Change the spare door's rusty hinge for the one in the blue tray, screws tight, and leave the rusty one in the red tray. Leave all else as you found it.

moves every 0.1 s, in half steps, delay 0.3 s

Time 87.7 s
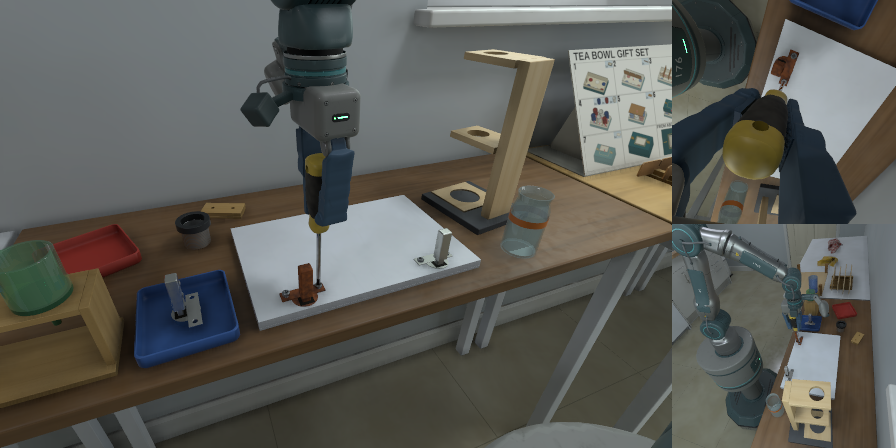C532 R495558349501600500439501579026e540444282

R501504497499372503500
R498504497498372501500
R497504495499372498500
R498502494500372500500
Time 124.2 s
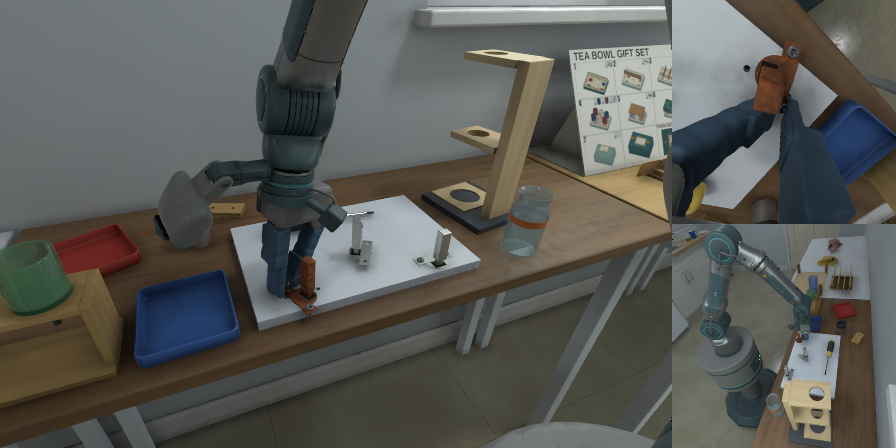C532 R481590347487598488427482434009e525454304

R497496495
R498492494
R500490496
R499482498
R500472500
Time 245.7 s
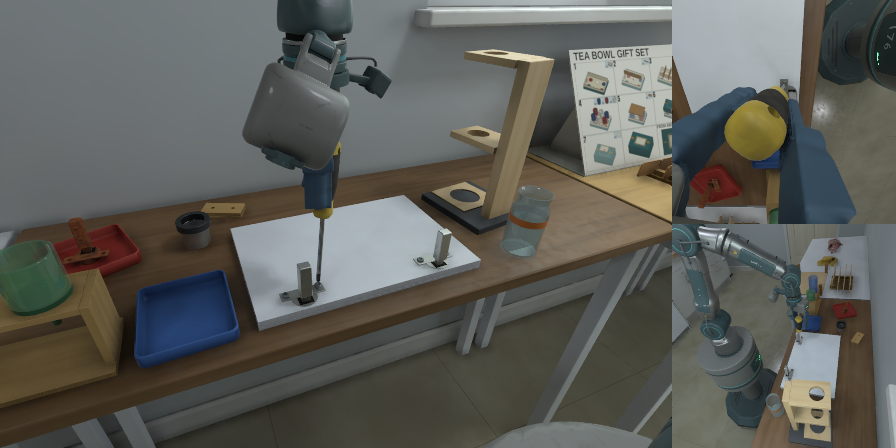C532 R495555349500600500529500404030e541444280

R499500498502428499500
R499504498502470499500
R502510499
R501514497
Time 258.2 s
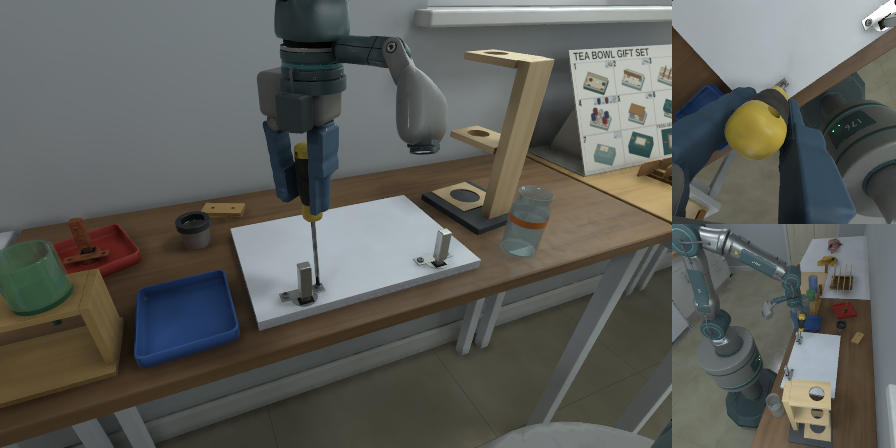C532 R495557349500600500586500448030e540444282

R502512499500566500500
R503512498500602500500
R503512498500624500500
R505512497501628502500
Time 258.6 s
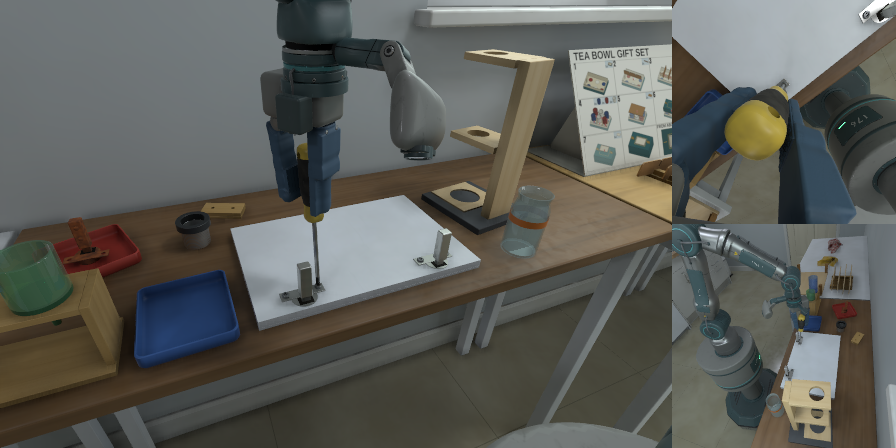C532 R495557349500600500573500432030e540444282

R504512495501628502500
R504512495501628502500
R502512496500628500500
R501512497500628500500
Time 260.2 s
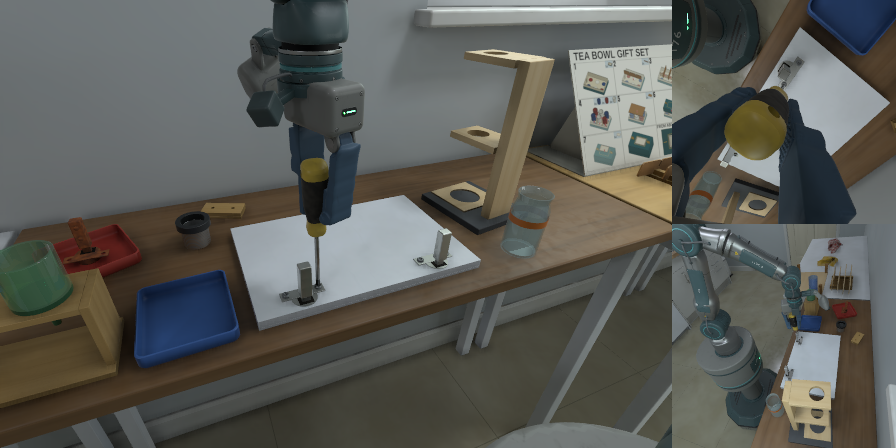C532 R494557348500600500455501589030e540444282

R503512501500630500500
R501512502499622498500
R500512500499580498500
hold
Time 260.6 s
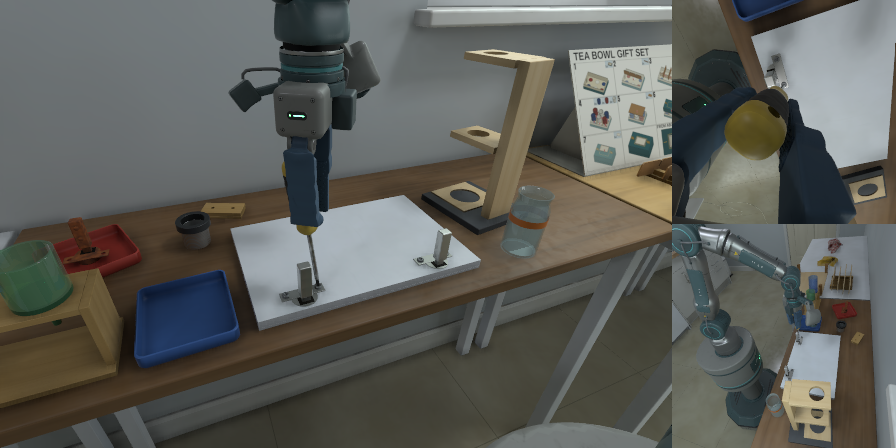C532 R494557348499600500530500595030e540444281

R503512498500506500500
R503512498
hold
R502506496
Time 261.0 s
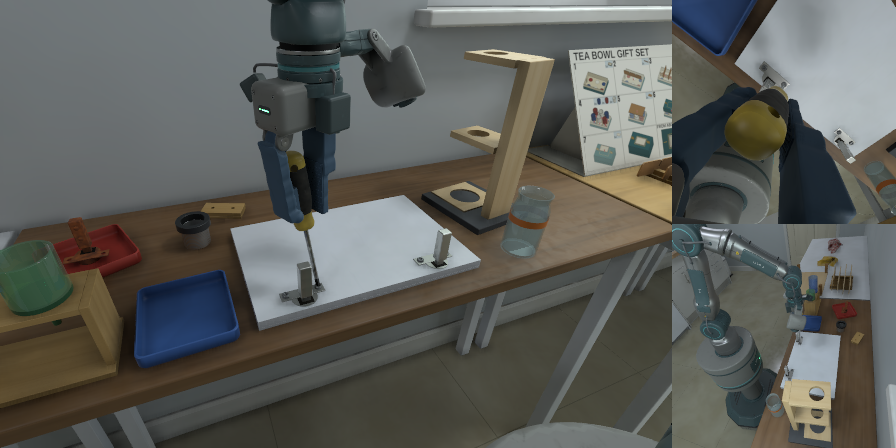C532 R494557349501600500569500572030e540444282

R502496496
R502490496500476500500
R502490496500432500500
R504492495501398502500
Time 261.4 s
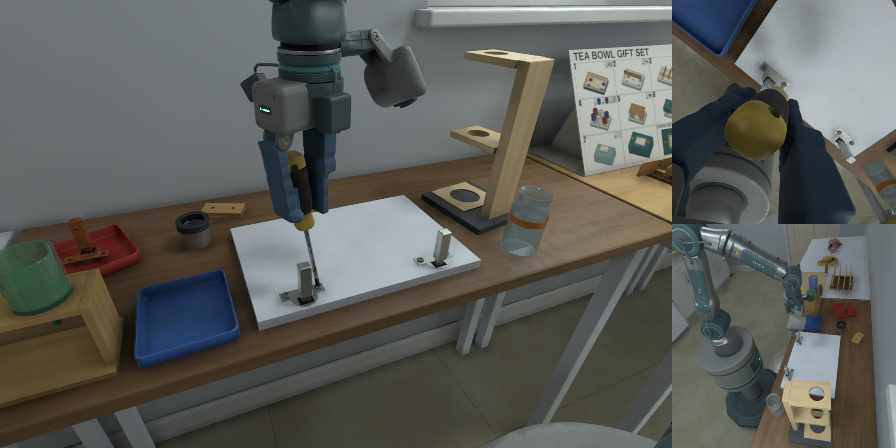C532 R494557349500600500569500572030e540444282

R502496496501384502500
R502496496501382502500
R501498497500382500500
R502498496500384500500
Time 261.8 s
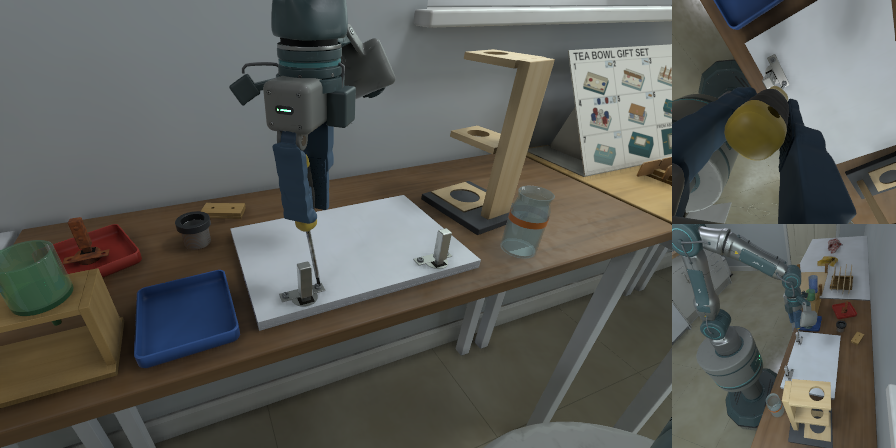C532 R494556348500600500527500596030e541444281

R502498496500384500500
R504498495501382502500
R505498497501382502500
R503498498500382500500
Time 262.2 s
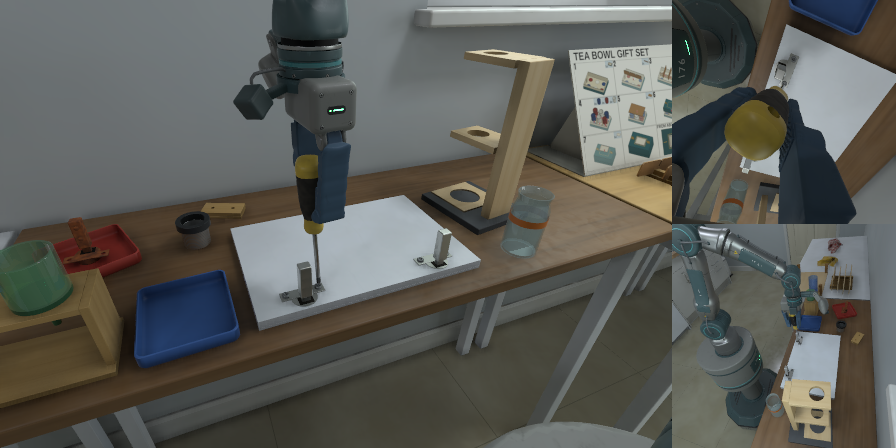C532 R494556348500600500439500579030e541444280

R504498500500382500500
R503498501499382498500
R507498503498382501500
R503498501500382500500
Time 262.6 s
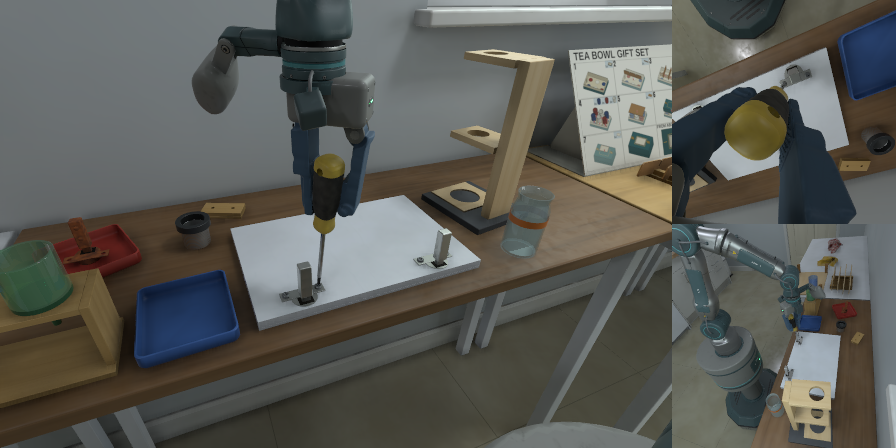C532 R495556347500600500400500509030e541444280

R503498501500382500500
R500496500501382497500
R499496503499382498500
R498498501499382498500
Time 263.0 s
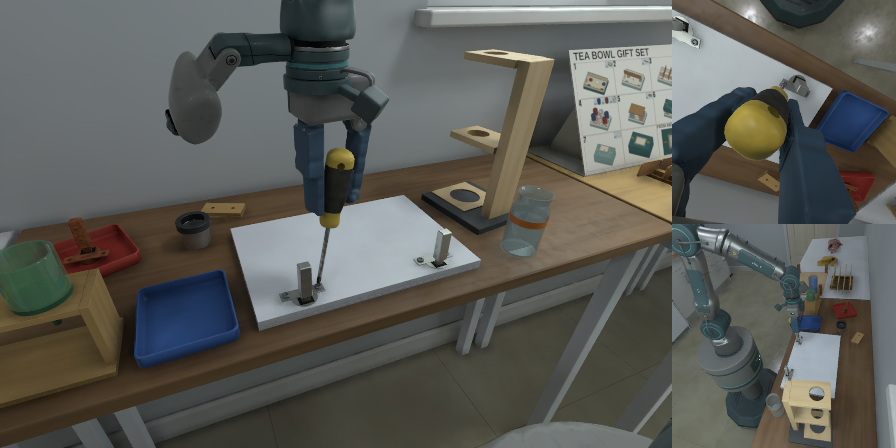C532 R496557348499600500426499433030e541444280

R503498501500384500500
R503498501500382500500
R501498502500382500500
R499498498502382499500
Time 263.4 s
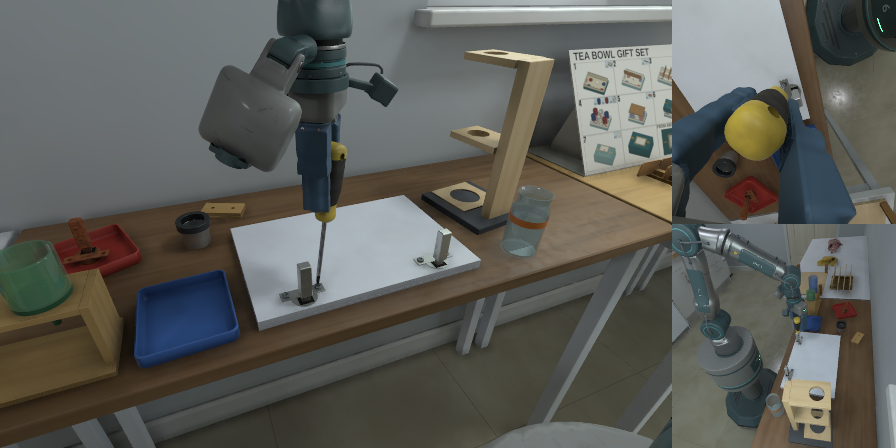C532 R495557349500600500498500400030e541444281

R499498498502382499500
R498498497502406499500
R500502500500450500500
R502508499
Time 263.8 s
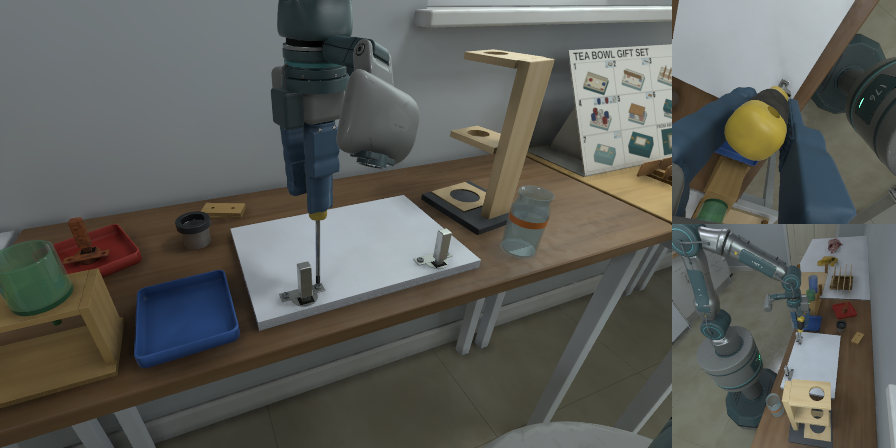C532 R495557349500600500572500431030e541444281

R503512501
R502512499500506500500
R502514499500516500500
R502514499500546500500
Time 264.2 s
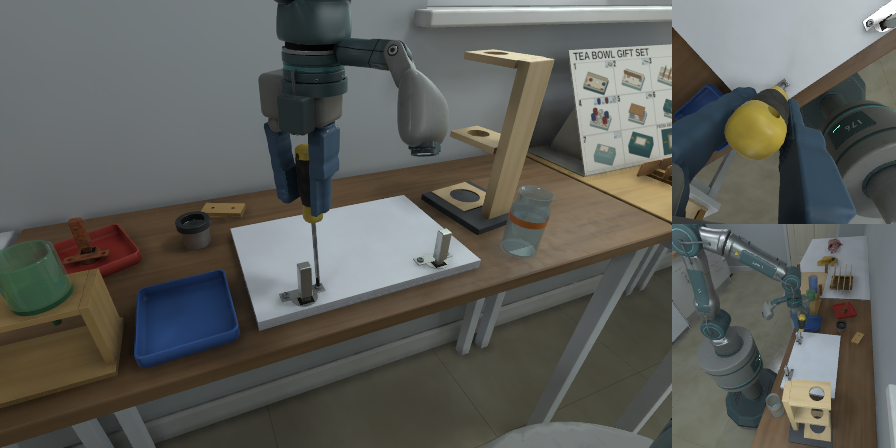C532 R495557349500600500586500448030e540444282

R502514496502586499500
R502514496502616499500
R503514498500626500500
R504514495501628502500
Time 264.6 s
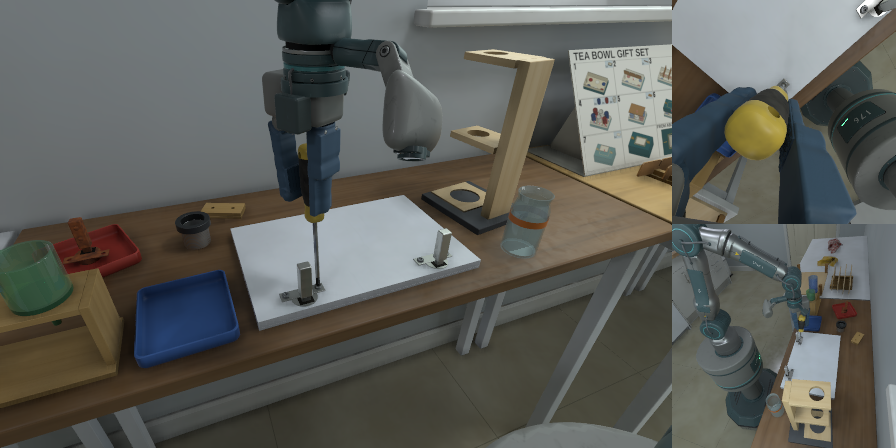C532 R495557349500600499566500425030e540444282

R504514495501628502500
R503514493503628501500
R502514496501628502500
R502514496501628502500
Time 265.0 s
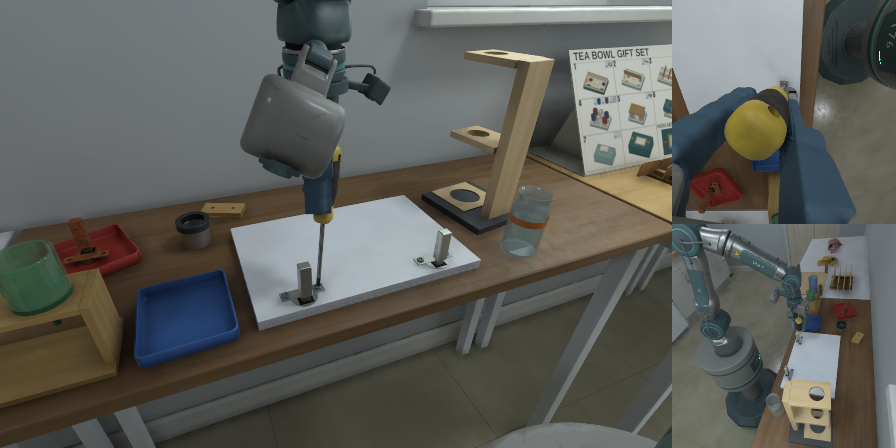C532 R495557348500600500485500401030e540444282

R501514497500628500500
R501514497500628500500
R501514497500628500500
R501514494503628501500
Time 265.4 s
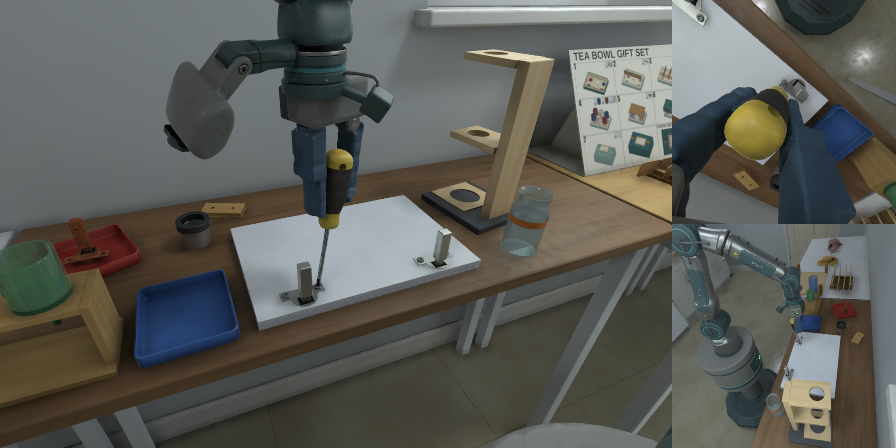C532 R495557348500600499414500448030e541444281

R498514497502628499500
R498514497502628499500
R500514500500628500500
R500514500500628500500
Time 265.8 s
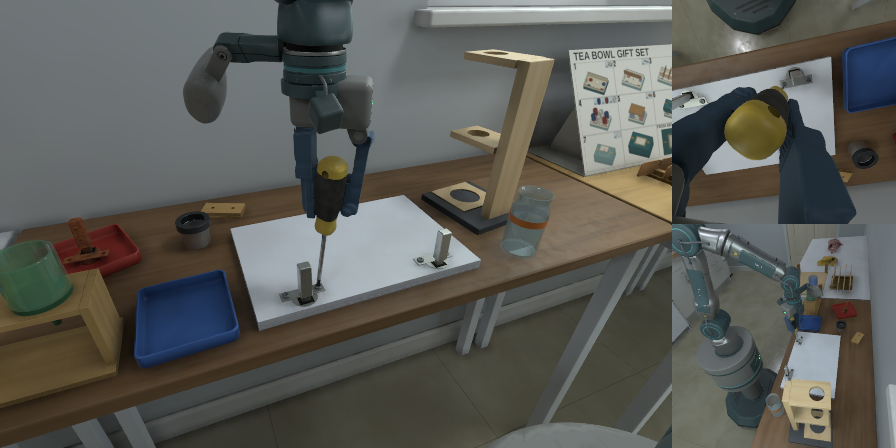C532 R495558347499600500406500533030e541444281

R500514500500630500500
R503514501500630500500
R502514499502628499500
R503514501500628500500
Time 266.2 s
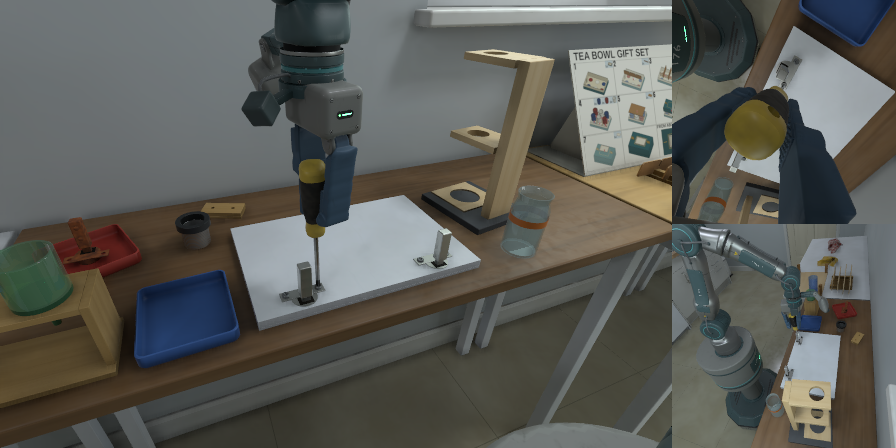C532 R494558348500600499465501594030e540444282

R501514502499628498500
R502514503497602499500
R502514499499554498500
hold
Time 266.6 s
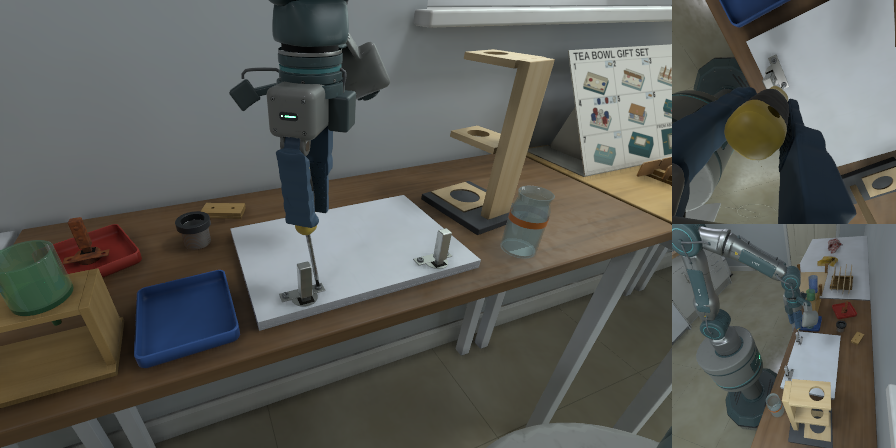C532 R494558348499600500541500591030e540444281

R502514496
R503514498500502500500
hold
hold
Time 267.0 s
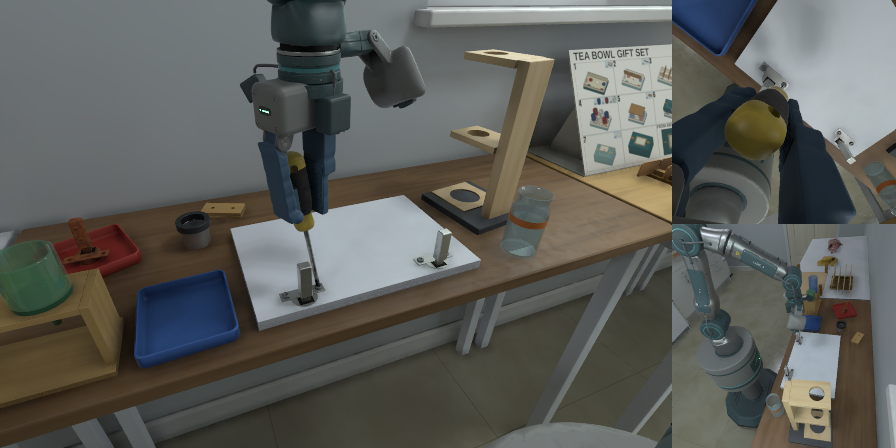C532 R494558349500600500569500572030e540444282

R502504496
R503494498500494500500
R502492496500456500500
R502490496500412500500
R503494493501386502500
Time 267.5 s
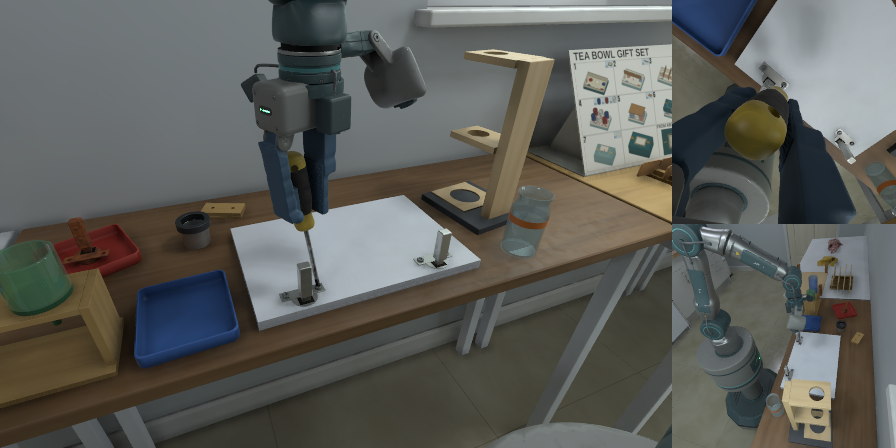C532 R494558349500600500569500572030e540444282

R501496494501382502500
R504498495501384502500
R501498497500384500500
R502498496500382500500
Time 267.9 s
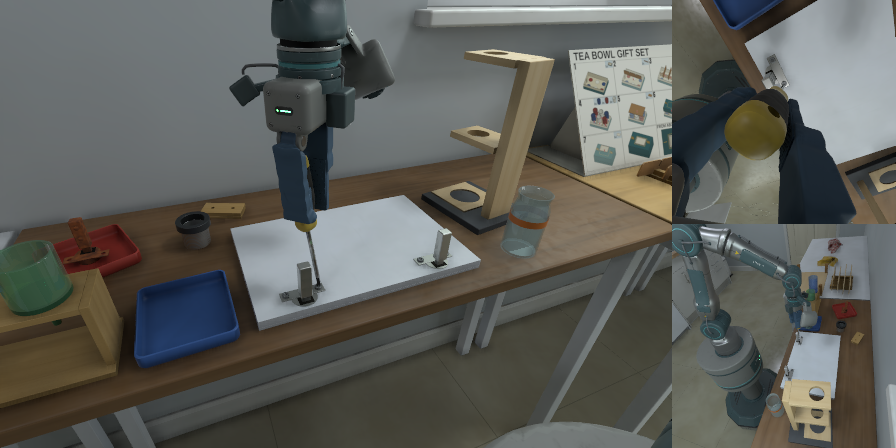C532 R494557348500600499516501599030e541444281

R505498497501382502500
R505498497501382502500
R503496498500384500500
R503498498500382500500
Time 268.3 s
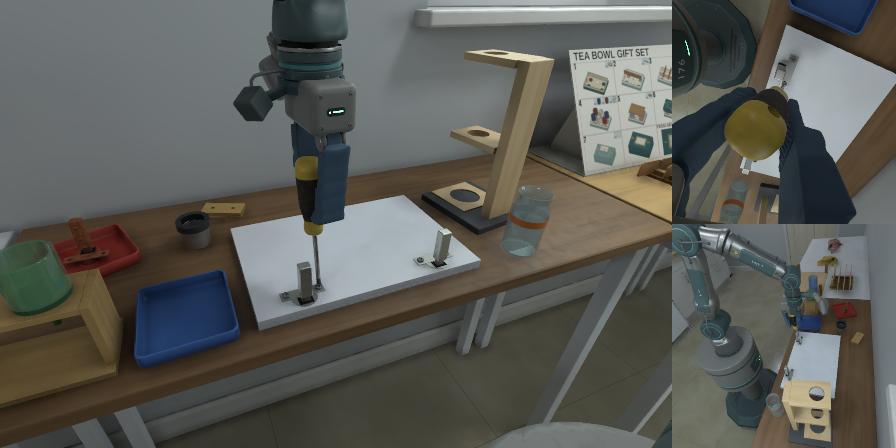C532 R494557348500600500439500579030e541444280

R506498501498382501500
R506498501498382501500
R503498501500382500500
R502498499502382499500
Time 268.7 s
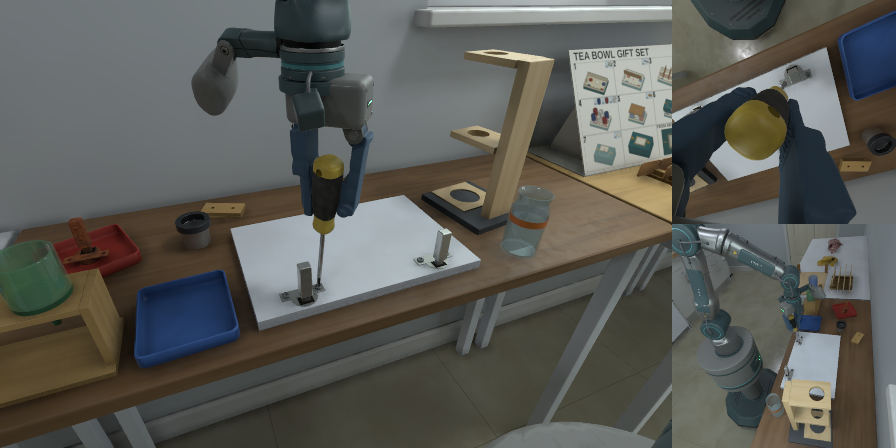C532 R495557347500600500400500509030e541444280

R503498501500382500500
R501498502499382498500
R499498503499382498500
R500498500502382499500
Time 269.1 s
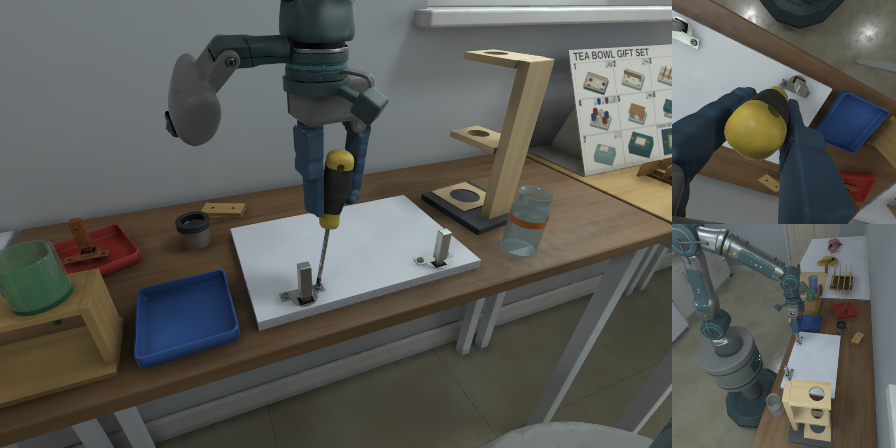C532 R496557348499600500419499441030e541444280

R501498502500382500500
R501498502500382500500
R499496503500382500500
R499498498502384499500
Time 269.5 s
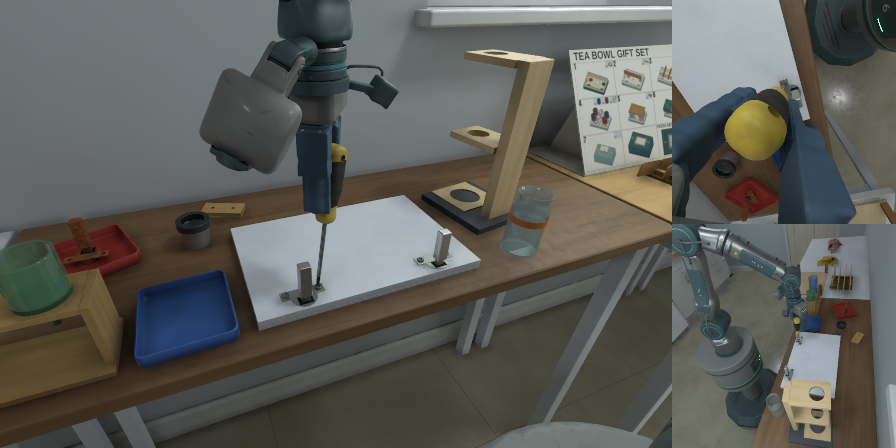C532 R495557348500600500498500400030e541444281

R499498498502390499500
R499500498502428499500
R500504500500470500500
R502510499
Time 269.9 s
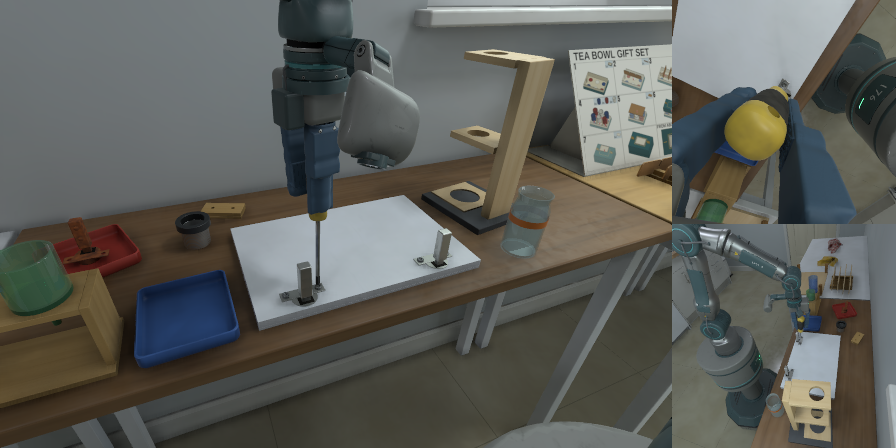C532 R495557349500600500572500430030e541444281

R502514499
R502514499500510500500
R502514499500528500500
R503514498500562500500
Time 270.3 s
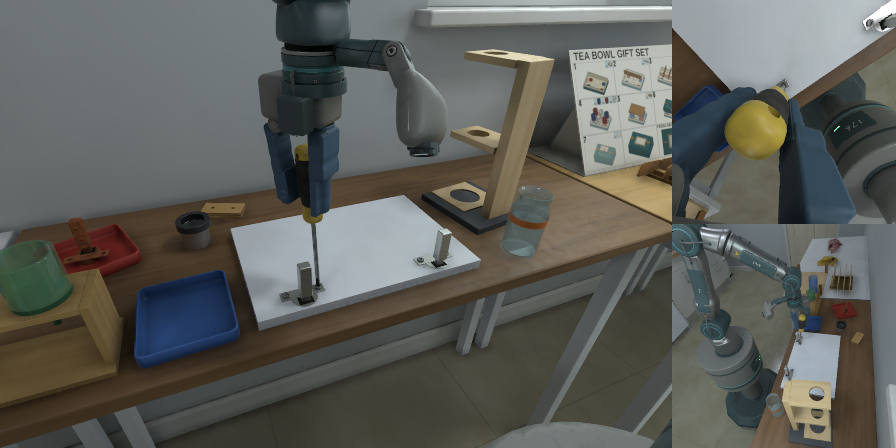C532 R495558349500600500585500448030e540444282

R502514496502594499500
R502514496502612499500
R503514493503616501500
R504516495501616502500
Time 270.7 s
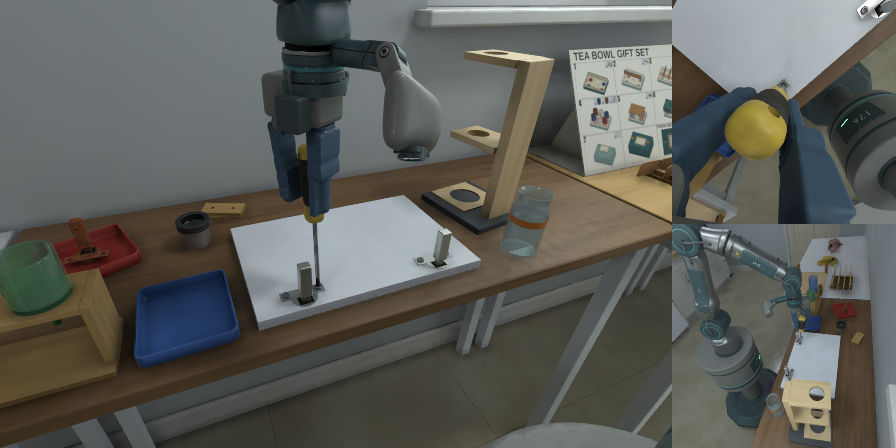C532 R495558349500600499568499426030e540444282

R504516495501616502500
R505516497499616503500
R502516496501618502500
R502516496501618502500
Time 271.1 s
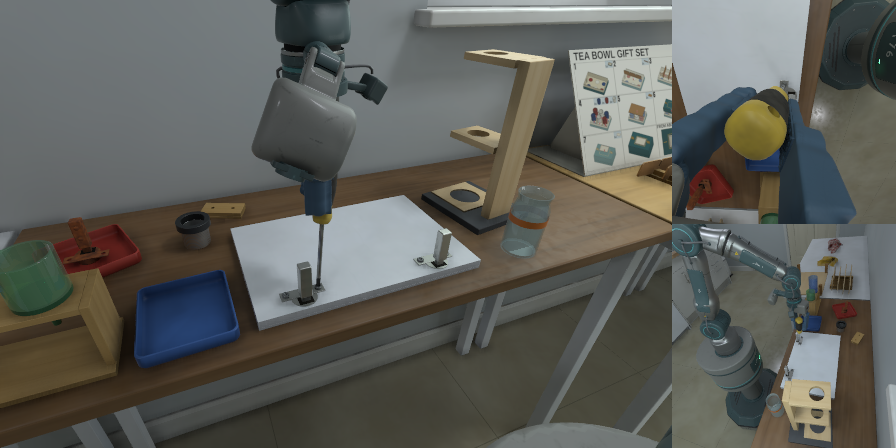C532 R495558348501600500495500400030e540444282

R500516496502610499500
R502516499500572500500
hold
hold
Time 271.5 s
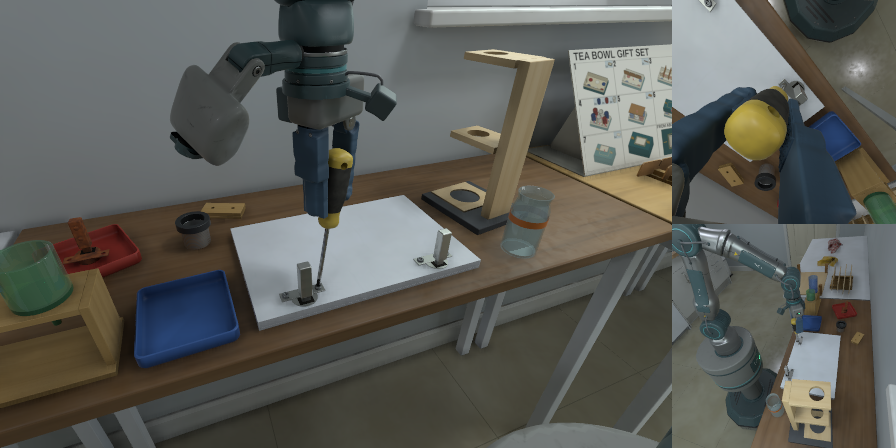C532 R495558348500600499432500427030e540444282

hold
R501514497502536499500
R501514497502570499500
R500516496502588499500
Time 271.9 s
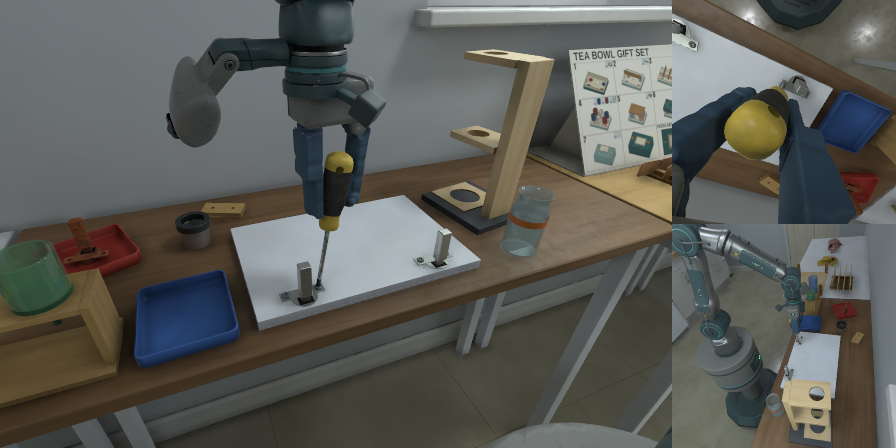C532 R495558348500600499413499452030e540444282

R501516494503582501500
R502516496503556501500
hold
hold
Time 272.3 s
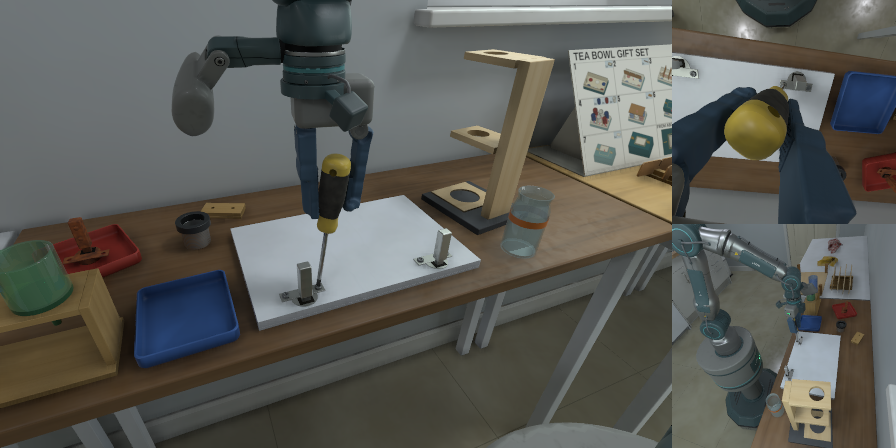C532 R495558348500600499400500494030e540444281

hold
R501514497502534499500
R501514497502568499500
R500514500500588500500
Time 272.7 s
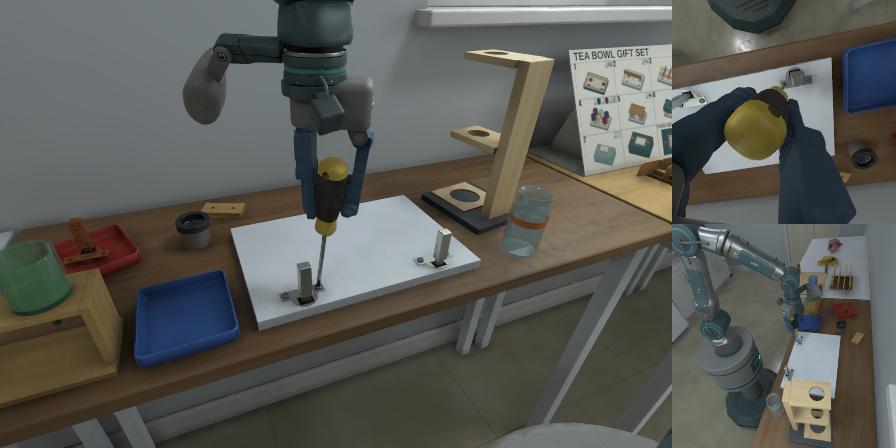C532 R495558347499600500401499511030e541444281

R500514500500584500500
R502514499500556500500
R501514497502526499500
hold
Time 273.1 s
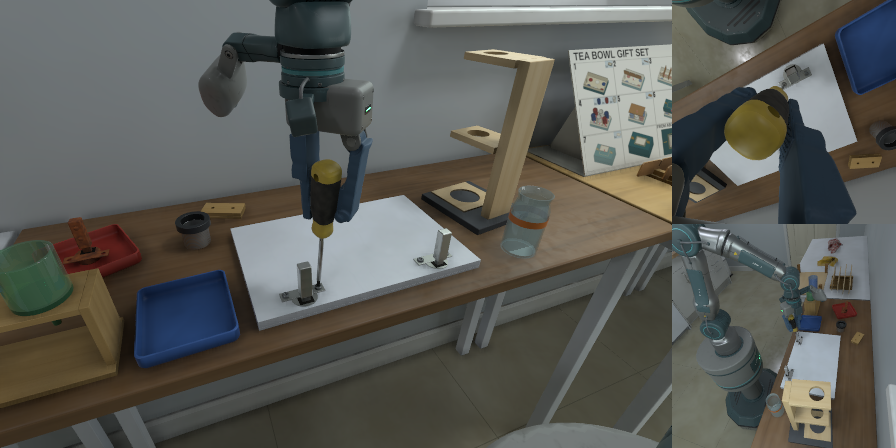C532 R495558348500600499414500552030e540444281

hold
hold
R502514499500534500500
R502514499500568500500
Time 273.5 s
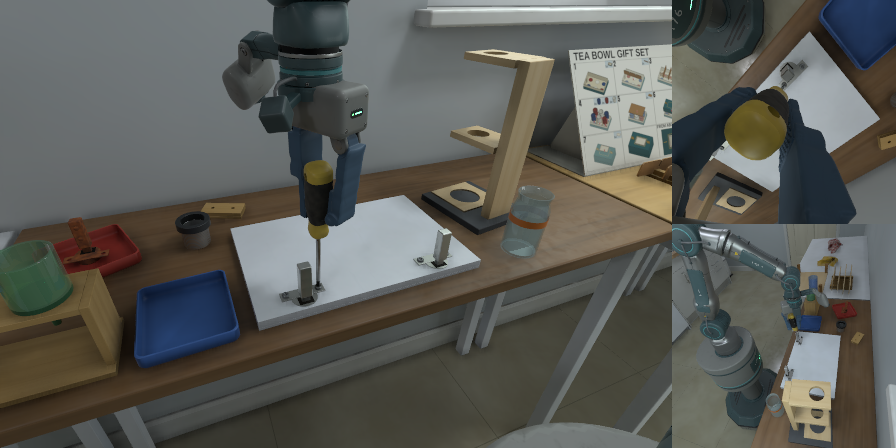C532 R494558347500600500424500565029e540444281

R501514502500586500500
R504514500501584502500
R504514500501558502500
hold
